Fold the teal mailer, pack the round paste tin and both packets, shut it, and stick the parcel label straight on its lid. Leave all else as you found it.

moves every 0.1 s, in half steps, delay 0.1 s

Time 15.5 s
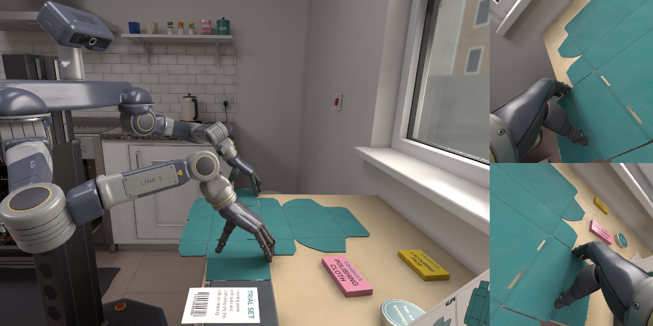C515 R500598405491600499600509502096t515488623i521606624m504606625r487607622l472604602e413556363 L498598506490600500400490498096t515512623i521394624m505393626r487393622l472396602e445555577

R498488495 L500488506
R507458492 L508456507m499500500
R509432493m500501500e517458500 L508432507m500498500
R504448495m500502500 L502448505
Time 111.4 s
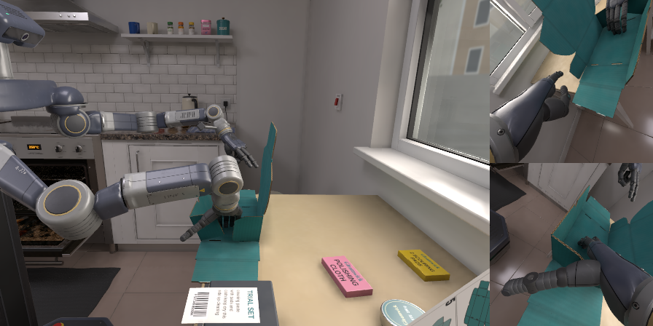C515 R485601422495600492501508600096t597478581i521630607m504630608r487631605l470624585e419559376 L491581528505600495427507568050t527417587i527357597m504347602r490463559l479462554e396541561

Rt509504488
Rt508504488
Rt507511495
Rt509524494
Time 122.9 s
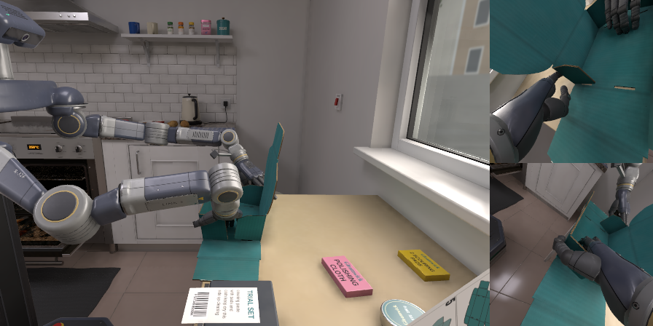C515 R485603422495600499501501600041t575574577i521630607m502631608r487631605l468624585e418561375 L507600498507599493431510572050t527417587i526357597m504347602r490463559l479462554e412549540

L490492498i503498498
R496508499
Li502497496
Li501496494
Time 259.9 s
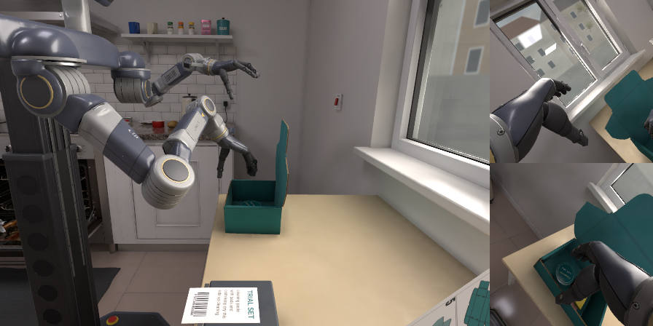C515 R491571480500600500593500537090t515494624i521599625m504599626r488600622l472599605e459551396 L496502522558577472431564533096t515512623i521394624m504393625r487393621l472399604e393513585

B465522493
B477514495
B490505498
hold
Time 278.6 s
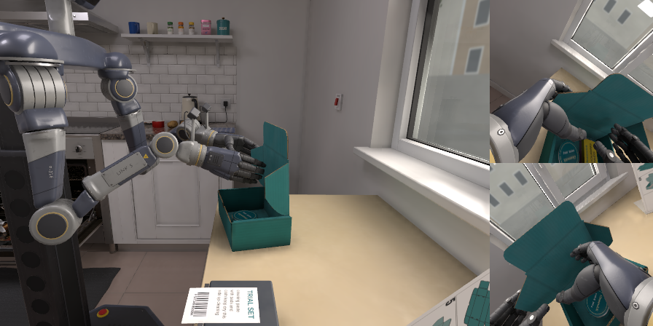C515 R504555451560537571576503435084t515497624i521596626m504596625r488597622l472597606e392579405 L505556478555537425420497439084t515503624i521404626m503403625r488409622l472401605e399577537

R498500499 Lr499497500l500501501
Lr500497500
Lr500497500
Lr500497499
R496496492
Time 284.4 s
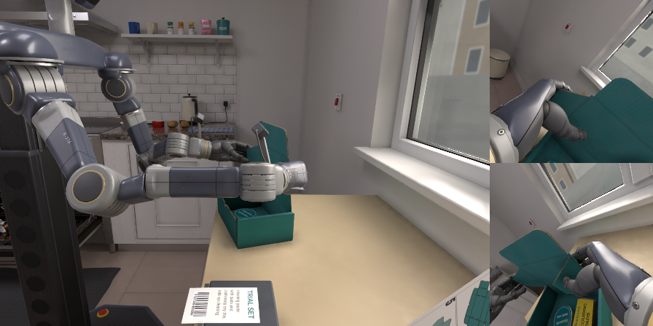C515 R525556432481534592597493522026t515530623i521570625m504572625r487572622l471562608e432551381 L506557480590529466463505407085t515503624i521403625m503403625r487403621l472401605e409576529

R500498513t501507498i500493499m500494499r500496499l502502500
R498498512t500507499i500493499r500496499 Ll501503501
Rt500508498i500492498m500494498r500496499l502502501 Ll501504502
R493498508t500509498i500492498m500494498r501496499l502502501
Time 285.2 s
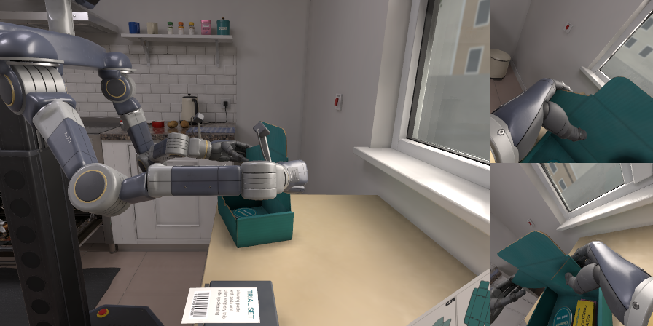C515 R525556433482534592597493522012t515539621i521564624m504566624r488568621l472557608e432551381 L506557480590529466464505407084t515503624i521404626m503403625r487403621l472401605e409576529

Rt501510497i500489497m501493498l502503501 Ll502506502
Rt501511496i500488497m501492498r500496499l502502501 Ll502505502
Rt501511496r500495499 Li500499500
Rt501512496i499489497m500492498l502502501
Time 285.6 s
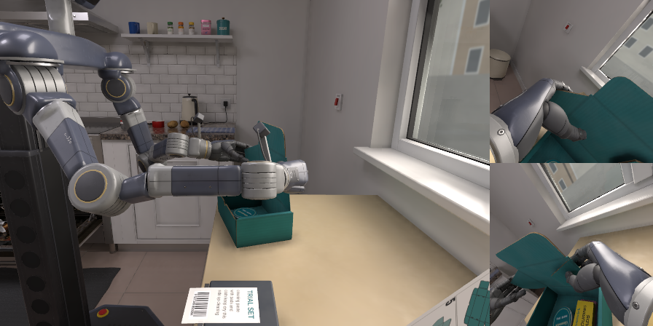C515 R525556433482534592597493522003t515543621i521560624m505562624r488564621l472554607e432551381 L506557480590529466463505407084t515503624i521404626m503403625r487403621l473403606e409576529

Rt501512495i499489496m500492497l502502501
R497498507499498502500t501514494i499488496m500492497r500496499 L503498499499500502500l501504502
R504496508496498509500t501515494i500487496m500491497r501496499l502502501 L508494501496500509500
R509496510497498514500t501516493i500486495r501496499 L514492503493502514500l501505502
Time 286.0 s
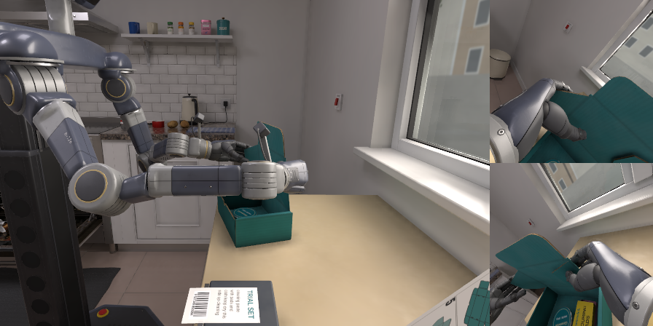C515 R526556433481535592597495522002t515543621i521559624m504561624r487562621l472552607e434549381 L507557480589531467464504407085t515503624i521403626m503403625r487403621l473403606e411575529

R513498511496498516500t501518491i499485494m500490496r501496499l503502501 L517490506493502514500
R510500512496498516500t502520491i498484494m500489496r500496499l502502501 L514490503494502515500l501504501
R507500511496500511500t502521490 L511492500496502511500l501503501
R501502509497500507500t502522489i500483493m501489495r500495499 L500494494498500506500l501503501
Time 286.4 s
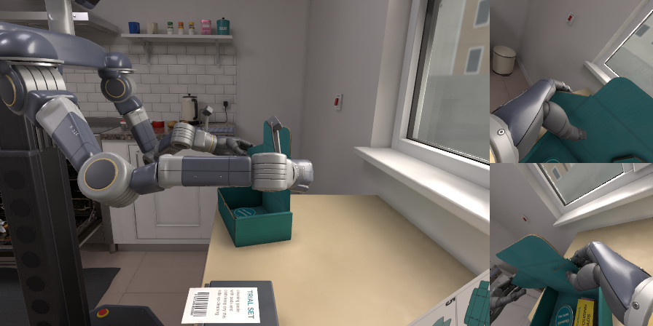C515 R529556434477535591597506523001t515543622i520558624m504560624r488562621l472551607e437545382 L510556481585538465463497407085t515503624i521403626m504403625r487403621l473405607e416574529

R498504506t503524489i500482493m501488495l503501501 L485498482501496498500l502504502e515494493
Rt503525487i499482492r500495498 L472500466501492492500e514496486
L464500452502492488500l502504501e517496477
Rt503528486i500480491m501487494r501494498l502501501 L463500452504496491500l501502500
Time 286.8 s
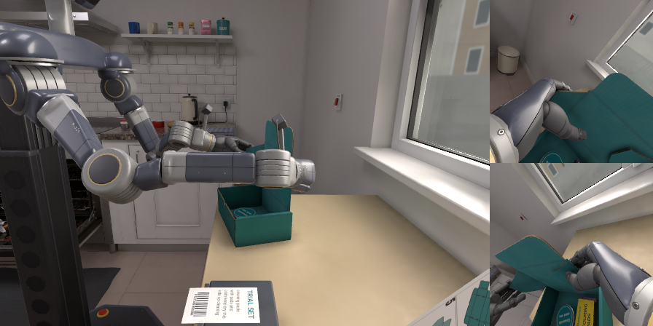C515 R530556434476535591597509522001t515542622i519557625m504559625r488561621l473551607e439544382 L507556478586539467466497406085t515503624i521403626m504403625r487403621l473405607e419573527

L464500465501502496500l500500499
Rl500501501 L469498474498510499500i500502500l500501500
R496502505499500502500t503529485i494484493l498501500 L473498475498518499500m501502500l499498500
L478498473500522500500i500506501m501503501
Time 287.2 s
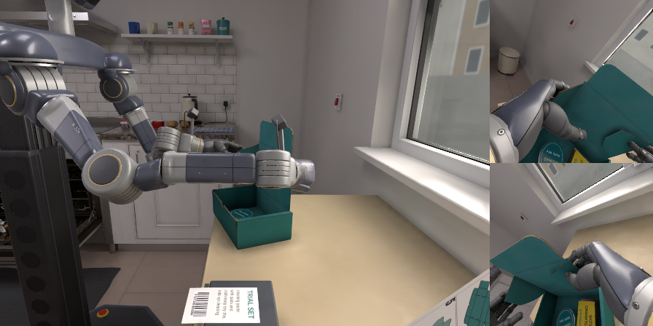C515 R529556435476535591597509523000t515541623i528554624m504558625r488560621l474551608e439544382 L500556470588536467465499406088t515503624i521399625m503401625r487403621l474407607e419573524

Rt503530484r500493498l499503501 L486498474500524500500i501507501l499498500
Rt504530484i495483491m501487493 L495498474500526500500i501509501m500503500l499497499
L501498479500524500500i501509502m500503500
L504500482498518499500i501511502m500501500l500498499
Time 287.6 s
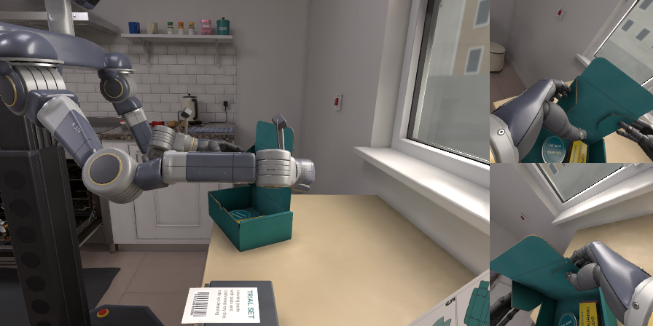C515 R529556435476535591597509523000t514542622i525555625m504558625r488561622l472552609e439544383 L497556464580536452449499414086t515503624i520400624m504404625r487403621l472403606e413575527

Rt504529485i494482491r501491497 L505498493499510497500i501508502m500499500
hold
L499498502500502500500i501502501
Li501500500
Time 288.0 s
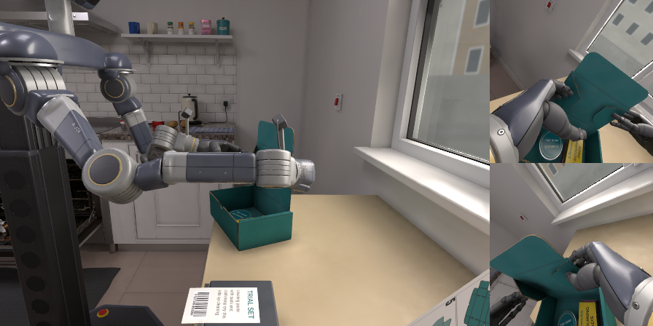C515 R529556435476535591597509523000t515542622i527555624m504558625r488561622l473552609e439544382 L497556462578535447444499417082t515503624i521408626m504404625r487403621l472403606e412575527

Rt504529485i493481490m501486492l501502500 Li501499500
Li501498500
Li500497499
Rt505528486i499481491 Li500496499
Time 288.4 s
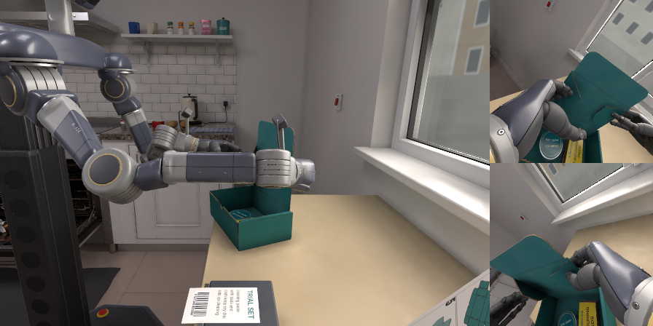C515 R529556435476535591597509523000t514542622i520556625m505558625r488561622l472552608e439544382 L497556462577535447444499417083t515503624i521407626m504404625r487403621l472404606e412575527

Li500496499
R497500503
R495500502497502501500t506529485i504482492m500487493 L500500504500502500500i500496500
R496500500499506502500 L505500508500508500500
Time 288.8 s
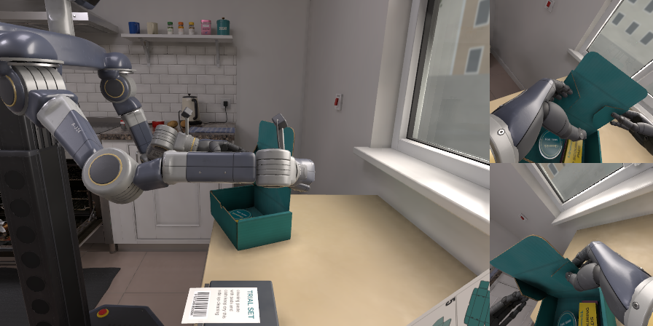C515 R529555435476535591597509523000t514541622i517556624m505558625r488560622l472551608e439544382 L497556462577535447444499417084t515503624i521404625m504404625r487403621l472404606e412576528

R494498500500512500500 L510500512500512500500
R494496500500516500500t503529485i492482491l499503502 L511500517500514500500e480502518
R491496501500518500500 L512498519500518500500
R491498501501518498500t504527486l500503501 L516498521500520500500i501502500
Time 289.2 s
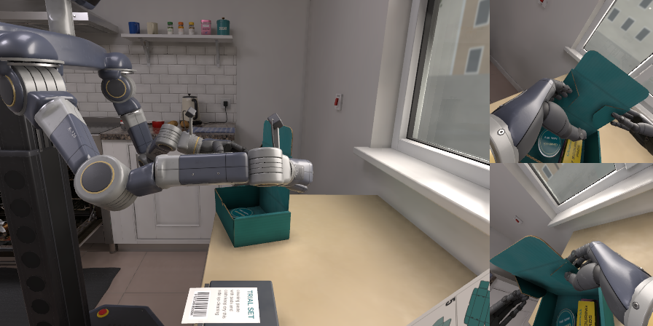C515 R529556435482535592598510515000t515541623i527554624m506557625r488560622l473552608e435548381 L499556464573536442438499422086t515503624i521401625m504404625r487403621l472404606e409576530

R491500501500518500500i497482491l502503501 L518498522500520500500
R491500501500520500500t506529485 L518498522500520500500
R489500502500520500500i496481491e468522488 L518500520498520499500i501501499
R489498502500520500500i491481491 L518498520498520499500
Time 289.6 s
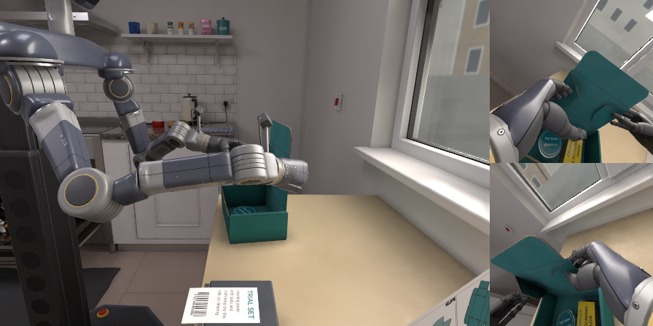C515 R528556434498535594600510499000t516540623i528554624m506557625r488560622l474551608e426555378 L504556468562536430426499433085t515503624i521403625m504404625r487403621l472404606e403577534

R489498502500520500500t504526487i493483491m499488493 L516498519500520500500i500501500
R488500504500518500500t506529485i496481491m499487493 L517498517500518500500
R490500505500516500500i499482491 L515500516501516498500
R492500505500514500500i500482492 L512500513500514500500i500499500
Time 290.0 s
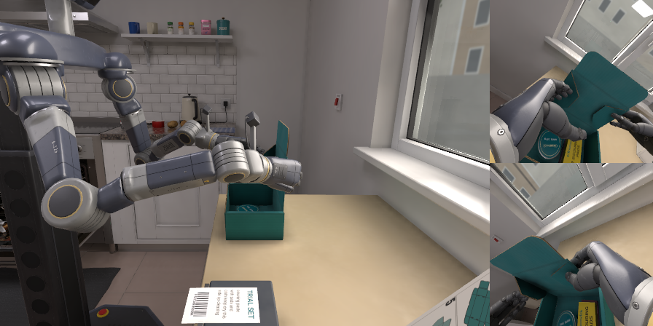C515 R527555434510535593599509486000t514541623i520555625m505558625r488560622l472551608e421558377 L507556471553535423418498443084t515503624i521404625m504404625r487403621l472404606e404576539

R492500504500508500500r500492497 L509500510500510500500
hold
hold
hold
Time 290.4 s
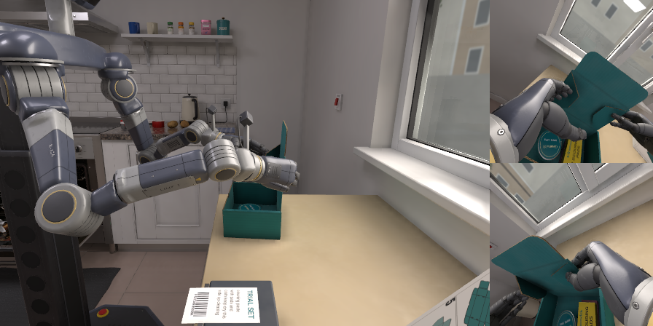C515 R526555435516535592597509479000t514541623i517556625m504558625r487560622l472551608e418560377 L509556473547535419414499449084t515503624i521404625m504404625r487403621l472404606e406574543

L489498524499492502500e483504500
L481498544499488502500
L489498552500496500500i500499501
L501498548500508500500
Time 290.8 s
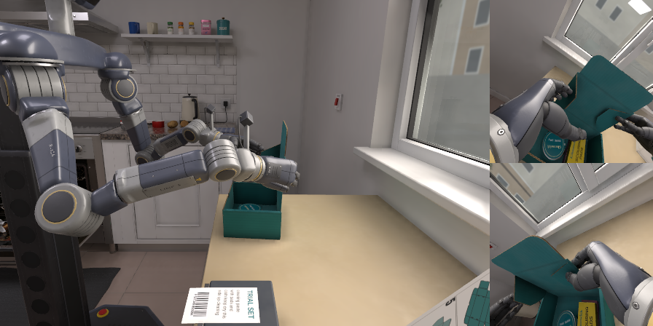C515 R526555435516535592597509479001t514541623i517555625m504557625r487560622l472551608e418560377 L507556479551535421417498445085t515503624i521403625m504404625r487403621l472404606e400576543

L506498534500514500500
L505500527500514500500i500501500
L508498546500510500500e507470562
Rt507528486r501491496l501503501 L515496574500506500500
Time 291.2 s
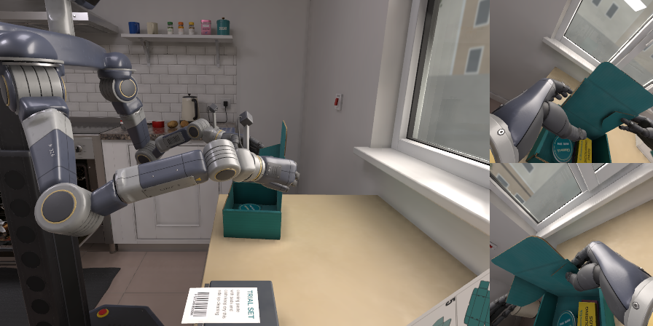C515 R526555435516535592597509479000t514541623i517555625m504557625r487560622l472551608e418560377 L508556485544535418412498452085t515503624i521403626m504404625r487403621l472404606e400573550

R497500501500502500500 L518496588500504500500
L527496581500504500500
L551498547500506500500
L572500508e574448532
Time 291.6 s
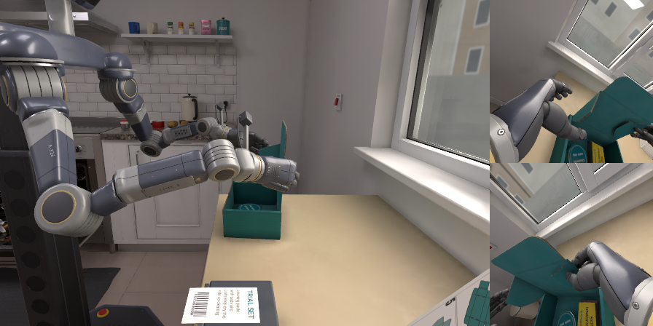C515 R526555435517535592597509479001t513541623i517555624m504557625r487559622l472551608e418560378 L513555502541535416411498455085t515503624i521403626m504404625r487403621l472404606e401563566

L575500470500504500500e584464499
Rr501492497l500504501 L562500448500504500500e577482478
L534498461
R497500501 L508498484
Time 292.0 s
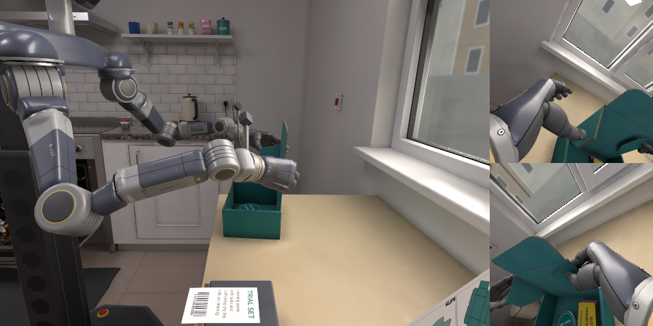C515 R526555435517535592597509479001t513541623i517555624m504557625r487559621l472550608e418560378 L528556498538536414409498459085t515503624i521403626m504404625r487403621l472404606e417554568

hold
Ri503481491l499504501
hold
hold
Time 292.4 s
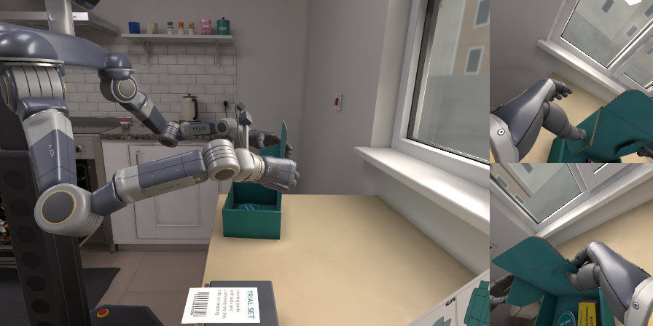C515 R526555435517535592597509479001t513541623i517555624m504557625r487559622l472551608e418560378 L529556496538535414409498459085t515503624i521403626m504404625r487403621l472404606e419555567

L497500497
hold
Rt507528486m501487492l498504501 Lt500501500
hold
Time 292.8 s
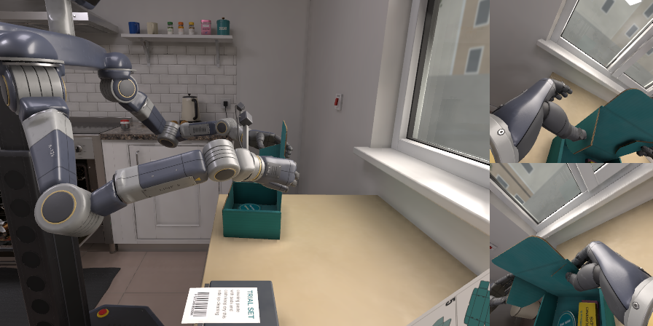C515 R526555435517535592597509479000t513541623i517555624m504557624r487559622l472551608e418560378 L529556496538535414409498459085t515503624i521403626m504404625r487403621l472404606e419555566

hold
L496498483500510500500t500495500i500503500m500505500r500506500l500505502
L492498469499518502500
L494500470500520500500t500495500i500503500m500505500r500506500l500505502
L494500476500518500500t500495500i500503500m500505500r500506500l500506501
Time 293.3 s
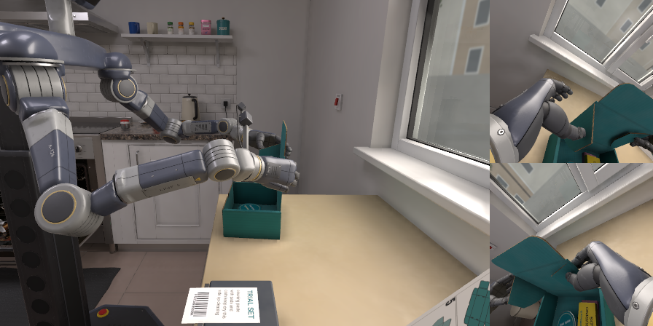C515 R526555435517535592597509479000t513541623i517555624m504557624r487559622l471551607e418560378 L528556491528535411405497469076t515498624i521406626m504408625r487409621l473410609e423549570

L495500479500518500500t500495500m500505500r500506500
Ri503480491l497504502 L495498479500518500500t500496500i500503500m500505500r500506500l500504500
L494498487t500496500i500503500m500505500r500506500l500503500
L491498495t500496500m500505500r500505500l500504500
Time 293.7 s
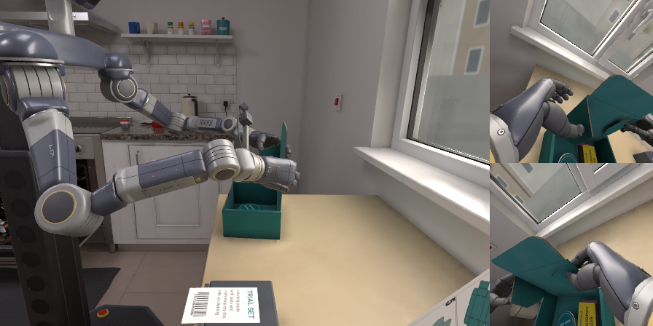C515 R526555435517535592597509479000t514541623i518555625m504557624r487559622l471551608e418560378 L527556487518535408402497480065t514492624i521410626m504415625r487416621l473416609e426544571

L490498498t501496500i500503500m500505500r500505500l500504500
L490498498t501496500i500503500m500505500r500505500l500503500
L492498499t501496500m500505500r500505500l500503500
L493498495500504500500t500496500i500503500m500505500r500505500l500503500
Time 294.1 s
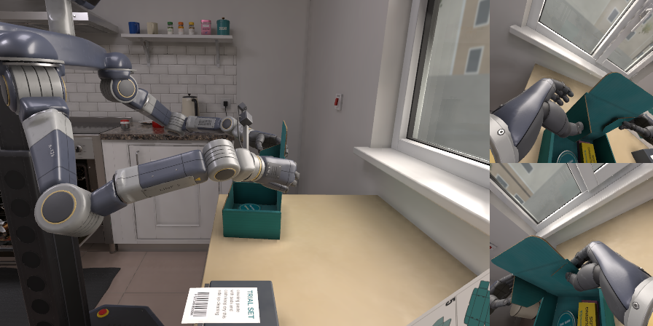C515 R526555435517535592597509479000t514541623i518555625m504557624r487559622l471551608e418560378 L526556487518535408402497480056t515488624i521413626m504420625r487422621l473420610e425544572

L497500484500514500500t500496500i500503500m500505500r500505500l500503500e514498490
L502500473500524500500t500496500i500503500m500505500r500505500l500503500e527506474
L506500468500530500500t500496500i500504500m500505500r500505500l500503500e532514461
L504500467497532501500t500496500m500501500r500504500l500504500e535514458
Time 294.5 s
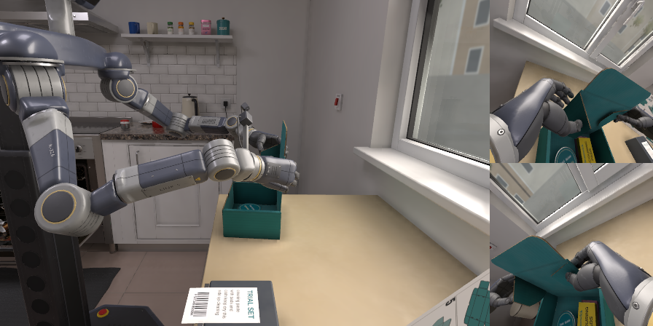C515 R526555435517535592597509479000t514541623i518555625m504557624r487559622l471551608e418560378 L525556483506535407400497492048t515484624i521417626m504425626r487428621l473424610e427545569

L501498468498524499500t500496500i500504500r500501500l500504500
L499498470498512499500t501495500i500505500m500498500r500499500l500504500
L500498478500504500500t501502500i500505500l500504500
L500500487i500506500l500505500
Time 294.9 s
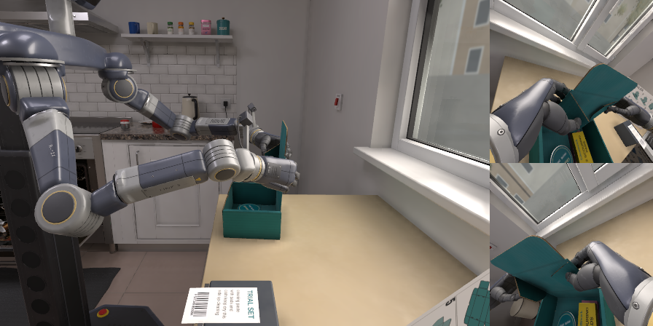C515 R526555435517535592597509479000t514541623i518555625m504557624r487559622l470551608e418560377 L525556476492534406400497507040t514479624i521423626m504426625r487428621l473430610e434547562

L502498490i500506500l500505500
Rt505528487i501481491l499503501 L500498489i500507500l500506500
L500498489i500507500l500500499
Rt505528486i500484492 L500500487i500507500
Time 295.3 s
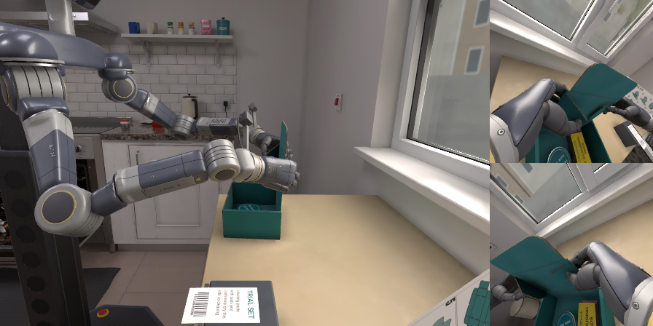C515 R526556435517535592597509479000t514540623i525554625m504557624r487559622l471552608e418560377 L526556474492534406400497507039t514483624i521431626m504426625r487428621l472434609e435546561

Ri496490496 L502500490i500507500
L503498493i500507499l500499500
R497498501500500500500i496489495l500502501 L503498493t501497500i500502499m500501500
Ri497486493r501491496l501501501 L504500491t502482497i500508497m500505499r501502500
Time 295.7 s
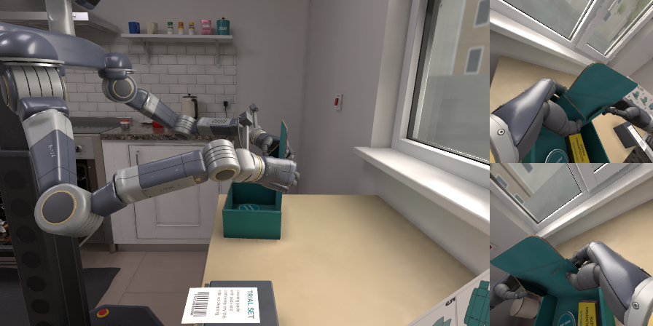C515 R526555435517535592597509479001t514541623i523555625m504557624r487560622l470552608e418560377 L527556473492534406400497507036t514483624i521437626m504426625r487428621l472432609e436546560

L503498493t503467491i500514495m500509498r501504499l500501500
L504498495t504462486i499519492m500510497r501505499l501502500
Ri499484493l502502500 Lt503475490i499518492r500504499
Lt502480491i499523490m500508498r500503500l500502500
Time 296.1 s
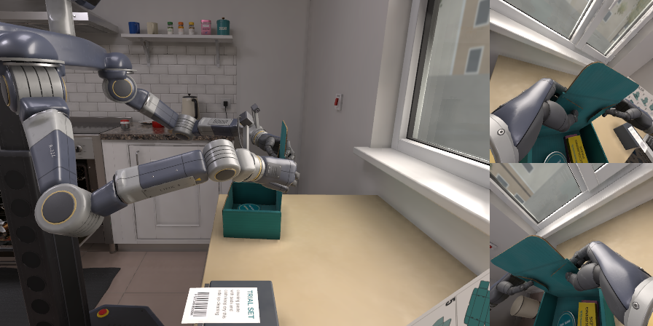C515 R526555435516535592597509479000t514541623i521555625m504557624r487559622l470551608e418560377 L528556471492534406400497507008t516462620i520442624m504435623r488432621l473434609e437546559

Lt502480492i499525490m500507499r500503500
Rt505528486i496487494l502502501 Lt502478491i499526489m500506499
R499498502499500502500t503522491i496490496m500490495r501494498l502501501 Lt503475489i499527488m500505499r500503500l500501500
R507500503501500509500t501508498i499497499m500496499r500498499l501500500 L499504497500502504500t503473488i498528487m500505499
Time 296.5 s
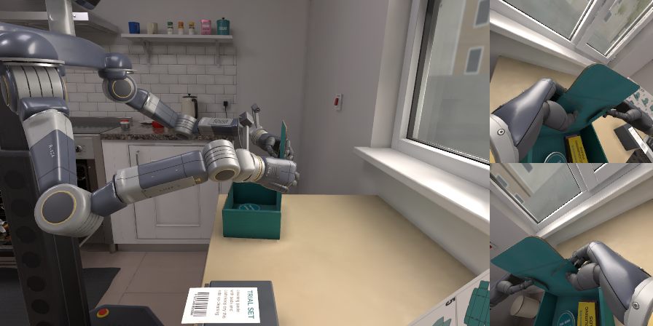C515 R526556435516535592597510479000t514541623i524555625m504557624r487559621l471551608e418560377 L529556472493534406400497507005t515463622i521444625m504442622r488436620l472435609e437546559

R513500500501500513500t500499500i502500500m500501500r500501500l500501500 L503508497500502506500t503472487i498529486m500506498r500503500l500502500
R508502501500500511500t501499500i501502500m500502500r500502500l500502500 L504508495501502509500
R501502503t501498499i501504500m500504499r500503500l499504500 L504508495503500510500r500503500
R495500502t501497499i501505500m500504500r500504500 L502508494502500507500
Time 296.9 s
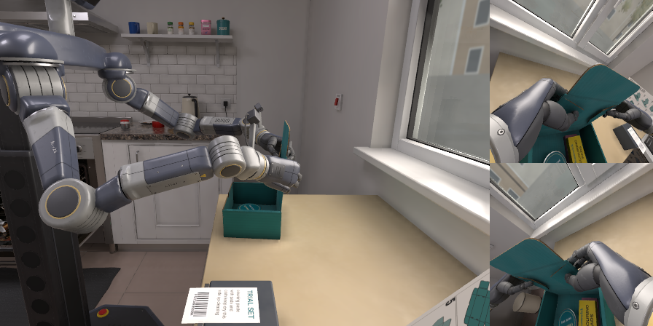C515 R527556435514535593596516479005t514537624i525556625m504559625r487561622l471552608e421558377 L530556472491534406401492507004t516464622i521445626m504443622r488439620l472437609e439544558

R493500502t501486500i500513500m500510500r500512500l500519501 L498508495r500503499l501501500
R493500502t501474500i500520500m500518500r500519499l500524501
R494498500t502464499i498526500m500523500r501524499l502528502
R494498500t501469500i498527501m500529500r501529498l503537494
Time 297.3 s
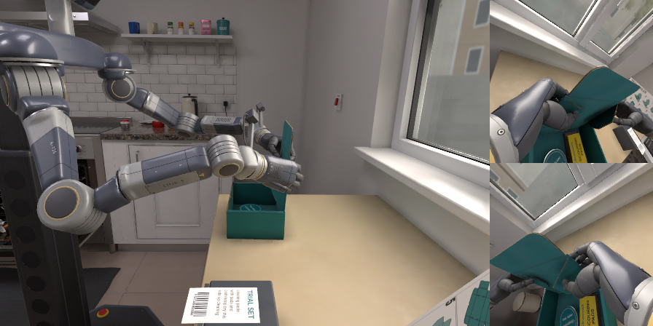C515 R526556435514536592596517479041t515518624i525574625m504575625r487578622l470572609e420558377 L530556472491533406401490506005t516464623i521446626m504444622r488442620l473438609e440543558

R494498500t500477500i497520501m500527500r500523500l502524494
R494498500t499490501i497511501m500515500r500512500l501511496
R494498500t499498500i498507499m500504500r500502501l500502499
R492498499l500501500
